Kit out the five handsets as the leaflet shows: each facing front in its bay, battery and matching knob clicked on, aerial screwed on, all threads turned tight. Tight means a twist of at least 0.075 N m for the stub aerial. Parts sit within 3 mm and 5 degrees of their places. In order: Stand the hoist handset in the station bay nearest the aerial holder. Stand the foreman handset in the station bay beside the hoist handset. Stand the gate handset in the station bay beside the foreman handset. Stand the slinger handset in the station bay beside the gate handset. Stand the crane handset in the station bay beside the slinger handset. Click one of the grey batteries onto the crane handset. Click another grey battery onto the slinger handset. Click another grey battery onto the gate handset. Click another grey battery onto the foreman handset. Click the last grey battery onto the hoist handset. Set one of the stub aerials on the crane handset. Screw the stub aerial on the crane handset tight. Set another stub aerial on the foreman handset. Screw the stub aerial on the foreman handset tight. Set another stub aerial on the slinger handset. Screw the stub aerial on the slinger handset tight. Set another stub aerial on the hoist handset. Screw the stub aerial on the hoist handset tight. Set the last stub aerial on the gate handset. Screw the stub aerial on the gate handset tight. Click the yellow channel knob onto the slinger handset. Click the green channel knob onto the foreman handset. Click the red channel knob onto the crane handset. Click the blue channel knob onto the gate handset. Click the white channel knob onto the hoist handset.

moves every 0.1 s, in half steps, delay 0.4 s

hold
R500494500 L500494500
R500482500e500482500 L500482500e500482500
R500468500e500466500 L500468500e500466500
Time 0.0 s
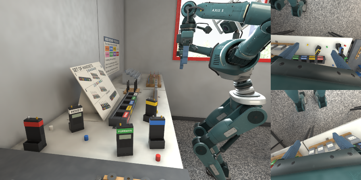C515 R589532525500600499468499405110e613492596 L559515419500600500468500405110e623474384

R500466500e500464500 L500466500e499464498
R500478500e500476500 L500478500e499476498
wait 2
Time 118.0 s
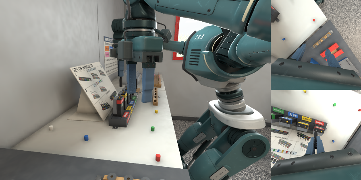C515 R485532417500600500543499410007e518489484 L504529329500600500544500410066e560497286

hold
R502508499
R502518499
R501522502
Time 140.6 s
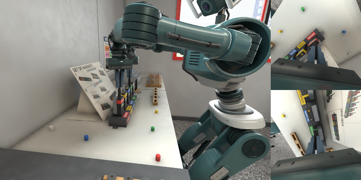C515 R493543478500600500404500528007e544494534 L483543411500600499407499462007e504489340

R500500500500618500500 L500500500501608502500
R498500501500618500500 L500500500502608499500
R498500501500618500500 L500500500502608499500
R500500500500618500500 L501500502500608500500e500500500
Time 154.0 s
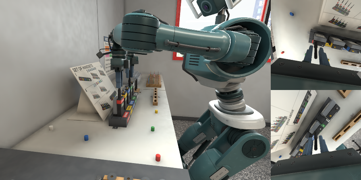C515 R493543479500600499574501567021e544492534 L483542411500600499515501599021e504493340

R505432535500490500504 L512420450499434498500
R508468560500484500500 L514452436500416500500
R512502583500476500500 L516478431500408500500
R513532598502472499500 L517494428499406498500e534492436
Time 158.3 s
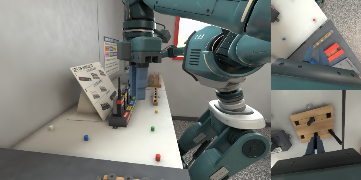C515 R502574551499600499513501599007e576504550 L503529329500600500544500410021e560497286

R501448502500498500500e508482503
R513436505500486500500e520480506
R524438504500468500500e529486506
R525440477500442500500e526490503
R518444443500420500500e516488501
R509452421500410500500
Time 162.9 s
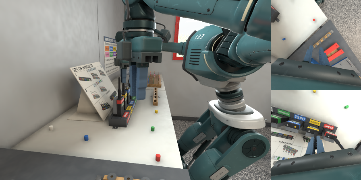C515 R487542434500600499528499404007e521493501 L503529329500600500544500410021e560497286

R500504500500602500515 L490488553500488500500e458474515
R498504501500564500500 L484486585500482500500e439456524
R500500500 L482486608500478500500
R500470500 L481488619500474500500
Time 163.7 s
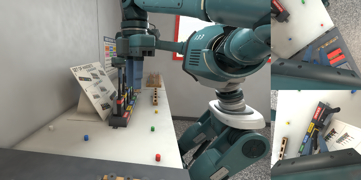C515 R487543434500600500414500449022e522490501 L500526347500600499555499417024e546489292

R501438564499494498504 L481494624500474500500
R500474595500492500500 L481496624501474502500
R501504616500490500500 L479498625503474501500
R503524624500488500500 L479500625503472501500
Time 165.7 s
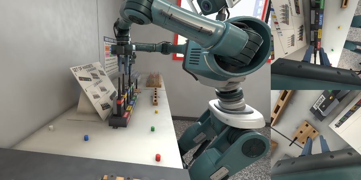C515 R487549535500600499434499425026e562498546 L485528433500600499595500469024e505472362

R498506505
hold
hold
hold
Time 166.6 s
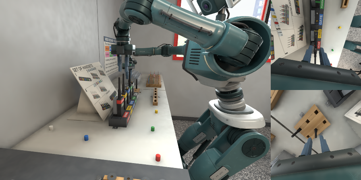C515 R488559553500600499438499421026e563502546 L485528433500600499595500469024e505472362

R501530502 L502532499e498510501
R500510500 L500510500
hold
R500498500500500500474 L500498500500500500475
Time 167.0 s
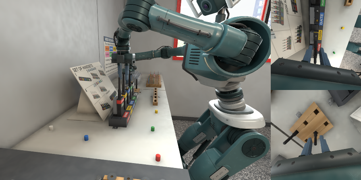C515 R487572553500600499439499421026e562505545 L485540434500600499595500468024e504477362

hold
hold
hold
hold
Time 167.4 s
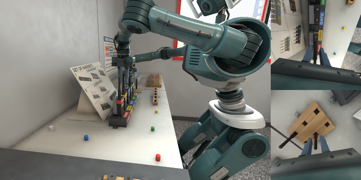C515 R487574553499600499439499421026e562507545 L485542433499600499595500469024e504478362

hold
hold
hold
R500476500
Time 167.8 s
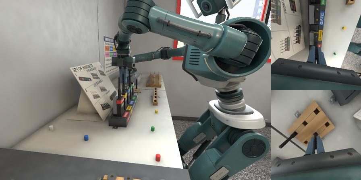C515 R487574553500600499439499421007e562507545 L485542433499600499595500469007e504478362

R501448497
R502422486500494500500e510468507
R504412467500486500500e508462507
R509414443500476500500e511470506
R512424422499468498500
R512434408499460498500
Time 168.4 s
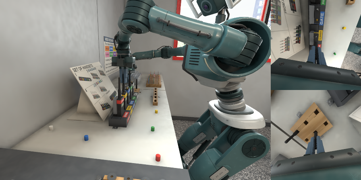C515 R488567553499600499440499420007e562505546 L485542433499600499595500469007e504478362

R513444401499456498500
R515454396498454501500
R515462391498454501500
R514468394499456498500
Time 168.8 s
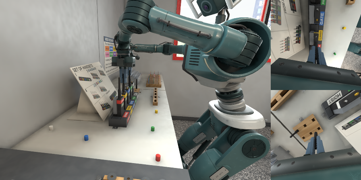C515 R490548539499600500457500410007e565499547 L485542433499600499595500469007e504478362

R514474403499458498500
R510486422499466498500
R508496446500476500500e479490488
R504500471498488501500
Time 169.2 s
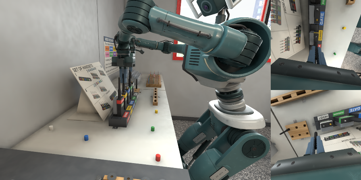C515 R493538516499600500491500400007e563496546 L485542433499600499595500469007e504478362

hold
hold
hold
R501510502
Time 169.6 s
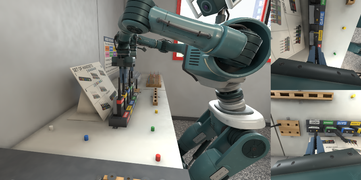C515 R496536501499600500514500401007e557494543 L485542433499600499595500469007e504478362

R501520502501500497500
R501522502
R500518500500500500500
R500514500
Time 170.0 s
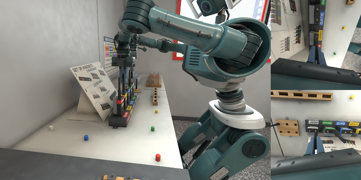C515 R496536500499600499514499401007e557494543 L485542433499600499595500469007e504478362

R500512500
R500512500
R500512500
hold
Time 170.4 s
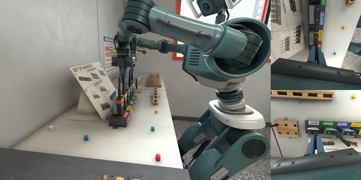C515 R496540501500600500514500401007e557495543 L485542433499600499595500469007e504478362

hold
R500504500500548500500 L500500500500546500500
R500504500500594500500 L500500500500594500500e496512497
R500504500500610500500 L498500501502610499500
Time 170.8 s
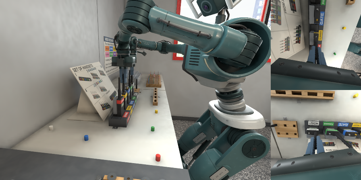C515 R496542501500600500514500401007e558496543 L485542433499600499595500469007e504478362

R500504500500612500500 L498500501502612499500
R500504500500614500500e500494500 L498500501500612500500e497512499
R500504500500614500500 L500500500500612500500
R500504500500612500500 L500500500500612500500
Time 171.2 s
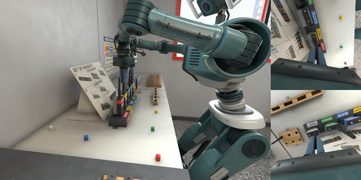C515 R496542501500600500469499405007e558496543 L485542433499600499571500430007e503479362

R500504500500612500500 L500500500502612499500e496514497
R500504500500614500500 L500500500502612499500
R500504500500612500500 L498500501500612500500e499506498
R498504501500612500500 L499500503500612500500
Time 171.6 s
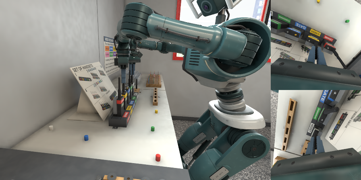C515 R496542501500600499408499461007e558495543 L485542433499600499494499400007e502483362

R498504501500614500500e496494497 L501500502500612500500
R500504500500614500500 L500500500500612500500
R500504500500612500500 L498500501502612499500
R500504500500612500500 L498500501502612499500e499506498
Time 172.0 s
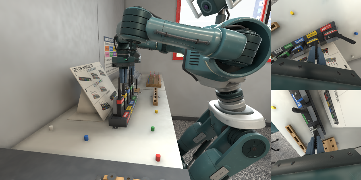C515 R496542501499600499410500543007e558495543 L485543433499600499421499439007e502485361

R500504500500612500500 L500500500501612502500
R500504500500612500500e496494497 L500500500501612502500
R498504501500614500500 L498498501500612500500
R500504500500614500500 L498498501500612500500
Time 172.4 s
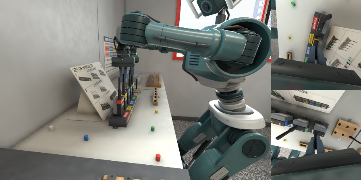C515 R496542501500600499473500596007e558495543 L485543433500600499402500520007e501489361

R500504500500612500500 L501500502501612502500e499506498
R500504500500612500500 L500500500503614501500
R500504500500614500500 L498498501502614499500e500500500
R500504500500614500500e499492498 L498498501500612500500
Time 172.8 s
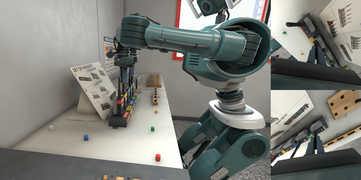C515 R496542501500600500555501583007e558494543 L485543433500600499451501587007e501490361

R500504500500612500500 L501498502501612502500
R500504500500612500500 L500498500501612502500
R498504501500596500510 L498498501502596499510
R498504501500516500506 L498500501502514499507e500498496
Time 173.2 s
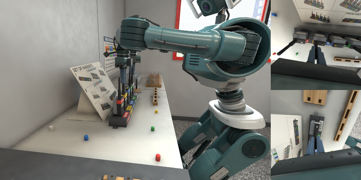C515 R496543501499600500599501513007e558494543 L485543433500600499534501594007e501491361

R500504500500430500500 L500500500501428502500
R502500499500390500500 L500500500500390500500
R500498500500384500500 L500502500500384500500e501494502
R498498501500382500500 L500502500499382498500
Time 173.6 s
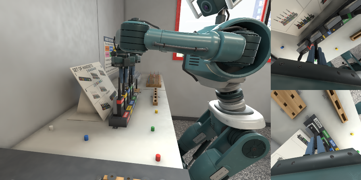C515 R496543501500600500584500446014e558493543 L485543433500600499587500549014e501493361

R500500500499382498500e500498500 L503500501499382498500
R500500500500384500500 L500500500500382500500
R499500498500382500500 L500500500500382500500e501488502
R500500500500382500500 L500500500500382500500
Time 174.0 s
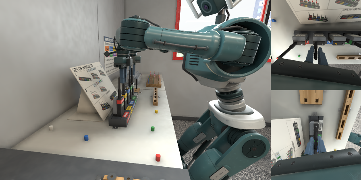C515 R496543501500600500597500524013e558494543 L485543433499600499524501597014e501492361

R500500500498382501500 L500500500500382500500
R500500500500382500500 L500500500499382498500e502490499
R500500500500382500500 L500500500499384498500
R500500500500382500500 L500500500500384500500
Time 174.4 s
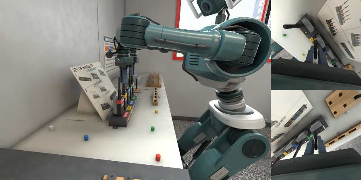C515 R496543501500600500542500591013e558494543 L485543434499600499439500579014e501490361

R500500500500384500500e500498500 L500500500500382500500e502490499
R500500500500384500500 L500500500500382500500
R500500500500382500500 L502500499500384500500e503486501
R500500500499382498500 L500500500500384500500
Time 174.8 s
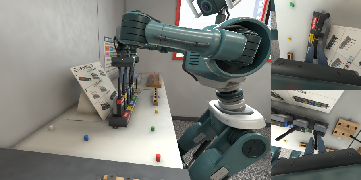C515 R496543501500600500455500589013e558495543 L485543434499600499400500502014e501488361

R500500500499384498500 L500500500499382498500e503488501
R500500500500382500500 L500502500499382498500
R500500500500382500500 L500500500500382500500e503486501
R500500500500382500500 L500500500500382500500
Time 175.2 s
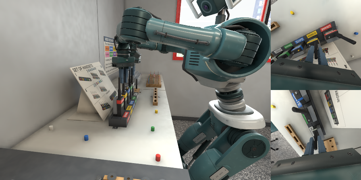C515 R496543501500600500402500521013e558495543 L485543433499600499436498423014e502486361

R500500500498382501500e503496501 L500500500500382500500e504482500
R500502500499382498500 L500500500500382500500
R500500500500384500500 L503500501500392500500
R500500500500384500500 L500502500500432500500
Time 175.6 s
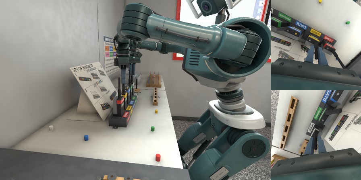C515 R496543501500600500422500437013e558496543 L485543433499600499520499402014e502483362

R500500500500390500500 L500500500
R500500500500432500500
R500500500500476500500
L500498500500500500500
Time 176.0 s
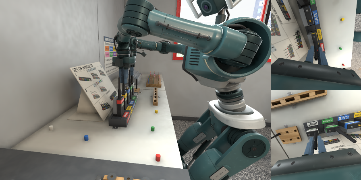C515 R496543501500600500501500400013e558496543 L485543433500600499585500448014e503480362

hold
R500500500500510500486 L500500500500508500486
R500500500500550500500e500492500 L500500500500546500500e500500500
R500500500500594500500 L500500500500588500500
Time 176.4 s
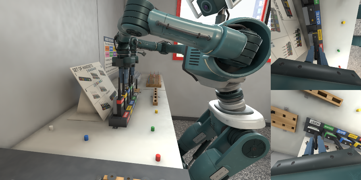C515 R496543501500600500542500409013e558497543 L485543433499600499588500452014e503480362

R500500500500614500500 L500500500500606500500
R500500500500618500500 L498500501500608500500e497512499
R500500500500618500500 L498500501500608500500
R500500500500618500500 L500500500501608502500
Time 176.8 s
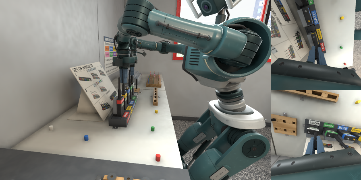C515 R496543501500600500517500401008e558496543 L485543433499600499573500432008e503480362

R500500500500618500500e500494500 L500500500503608501500e497512495
R500500500500618500500 L498500501502608499500
R500500500500616500500 L498500501500610500500
R500500500500616500500 L499500503501610502500e499506498
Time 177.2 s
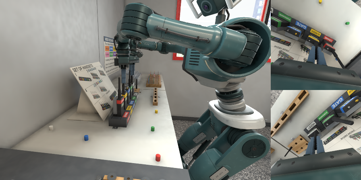C515 R496543501500600499433499425007e558496543 L485543433500600498500498400007e502483362

R500500500502618499500 L500500500503608501500
R500500500502618499500e500494500 L498500501503608501500
R500500500500618500500 L499500503503608501500
R501500502500618500500 L501500502503608501500
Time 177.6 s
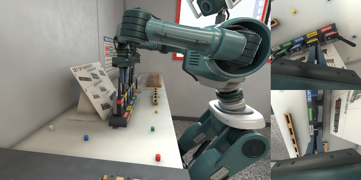C515 R496543501500600499400500505007e558496543 L485543433500600498426499433007e502486361

R500500500500618500500 L501500502501610502500e500506496
R500500500502618499500e503492501 L501500502500610500500
R500500500502618499500 L501500502500608500500
R500500500500616500500 L500500500502608499500
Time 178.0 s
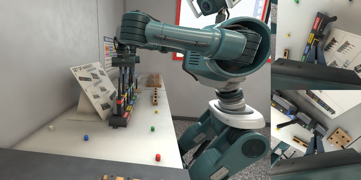C515 R496543501500600499442500581007e558495543 L485543433500600499400500509007e501488361

R500500500500616500500 L500500500502608499500e499504498
R500500500500618500500 L500500500502608499500
R500500500500618500500 L500500500500610500500
R500500500500618500500e503492501 L500498500500610500500
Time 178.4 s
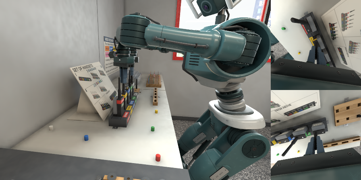C515 R496543501500600500528501596007e558494543 L485543434499600498439501580007e501490361

R500500500500618500500 L500498500500608500500
R500500500500618500500 L500500500500608500500e500502500
R500500500500618500500 L500500500500608500500
R500500500500602500510 L500498500502592499510
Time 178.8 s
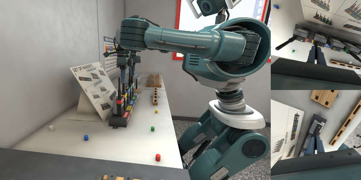C515 R496543501500600500592501539007e558494543 L485543433499600499518501598007e501492361

R500500500500518500506 L500498500500514500506
R500500500500428500500 L500500500500428500500e501492497
R501500502500390500500 L500500500500390500500
R501500502500384500500 L500500500500382500500
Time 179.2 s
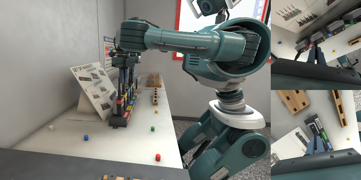C515 R496543501500600500588500453009e558493543 L485543434499600499584501555007e501493361

R500500500500382500500e500498500 L500500500500382500500e501492502
R500500500500382500500 L500502500500382500500
R500500500500382500500 L500500500500382500500
R500500500500382500500 L500500500500382500500e501492502
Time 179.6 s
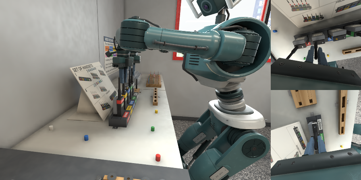C515 R496543501500600500600500501013e558494543 L485543433499600499546501589013e501492361

R500500500500382500500 L500500500500382500500
R500500500500382500500 L500500500500384500500e502488499
R499500498500382500500 L500500500501384497500
R500500500500382500500e500498500 L501500502501382497500
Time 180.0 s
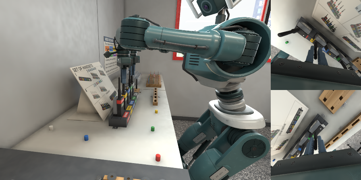C515 R496543501500600500561500579013e558494543 L485543433499600499459501591013e501491361

R500500500500382500500 L500500500500382500500
R500500500500384500500 L500500500498382501500e503486501
R500500500499384498500 L500500500500382500500
R500500500499382498500 L500500500500384500500
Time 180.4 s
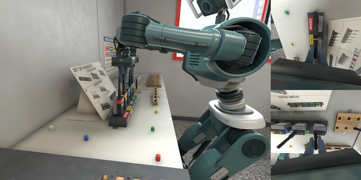C515 R496543501500600500476500597013e558495543 L485543434500600499403500526013e501489361

R500500500500382500500e503496501 L500500500500384500500e503486501
R500500500498382501500 L500500500500382500500
R500500500500384500500 L502500499500382500500
R500500500500384500500 L500500500502382499500e503486501
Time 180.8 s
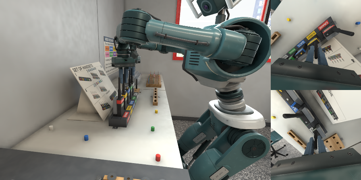C515 R496543501500600500409500542013e558496543 L485543434499600499420499440013e501487361

R500500500500382500500 L500500500502382499500
R500500500500382500500 L502500499500382500500
R500500500500382500500e500498500 L500500500499384498500e504482505
R500500500499382498500 L500500500500392500500
